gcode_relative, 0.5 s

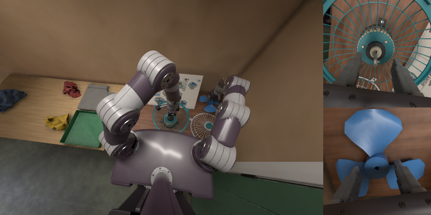R 540 -367 49, -1 0 -100, -14 99 0, 63. L 314 -19 166, 0 0 -100, 99 13 0, 57. Base. Camera 5 6 870, 45 6 -89, 13 -99 0

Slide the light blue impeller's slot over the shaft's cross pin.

T1 G91 G1 X-0.3 Y-0.2 Z-10.5 A0.3 B0.1 C-0.1 S29.2
T2 G91 G1 X35.4 Y79.6 Z3.4 A0.2 B0.2 C18.2 S56.7
